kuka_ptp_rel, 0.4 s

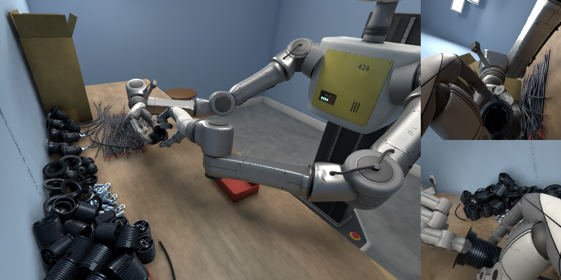R joints 55 18 45 40 -130 102 151, 747 -228 80, -32 76 -56, 86 48 16, 17, tips 15 26 134, 17 71 135, 7 48 68, -11 46 60. L joints 65 19 -63 64 -37 21 71, 723 -205 107, 49 -60 -63, 20 78 -59, 44, tips 12 -9 134, 16 -92 136, 7 -47 80, -11 -43 71. Torso joints 547. Camera 934 392 455, -47 -72 -51, -85 53 4

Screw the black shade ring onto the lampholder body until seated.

R: GRIP(2.3)
L: PTP_REL {A1 -0.23, A2 -0.70, A3 1.12, A4 -1.59, A5 0.82, A6 2.71, A7 -1.73}
L: GRIP(38.8)
L: SET_thumb({thumb_x 0.1, thumb_y -4.9, thumb_z 0.1})
L: SET_index({index_x 0.0, index_y 5.8, index_z 0.0})
L: SET_middle({middle_x 0.0, middle_y -0.5, middle_z -1.5})
L: SET_ring({ring_x 0.0, ring_y -1.0, ring_z -1.1})
